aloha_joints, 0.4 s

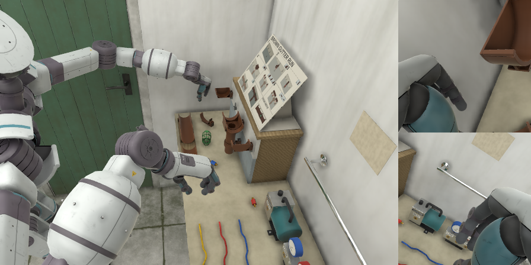R joints 116 100 -79 137 72 -81 56, 470 -464 498, 10 2 -99, 95 -31 9, 24, tips 21 36 153, 34 80 154, 9 80 154. L joints 94 37 -93 67 49 -68 71, 917 341 184, -4 7 -100, -86 -52 0, 23, tips 21 -28 153, 22 -88 155, 9 -55 92. Torso joints 538. Base. Camera 239 -914 1161, 35 66 -66, 89 -45 2
[1.633, 0.651, -1.618, 1.175, 0.847, -1.180, 1.247, 0.19, 0.021, -0.028, 0.153, 0.022, -0.088, 0.155, 0.009, -0.055, 0.092, 2.031, 1.742, -1.384, 2.382, 1.263, -1.406, 0.974, 0.20, 0.021, 0.036, 0.153, 0.034, 0.080, 0.154, 0.009, 0.080, 0.154, 0.538, 0.000, 0.000, 0.000]

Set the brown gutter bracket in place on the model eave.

[1.561, 0.613, -1.656, 1.097, 0.796, -1.056, 1.086, 0.20, 0.021, -0.028, 0.153, 0.022, -0.088, 0.154, 0.009, -0.054, 0.092, 2.030, 1.742, -1.385, 2.382, 1.263, -1.405, 0.973, 0.20, 0.021, 0.035, 0.153, 0.034, 0.080, 0.154, 0.009, 0.080, 0.155, 0.537, 0.000, 0.000, 0.000]
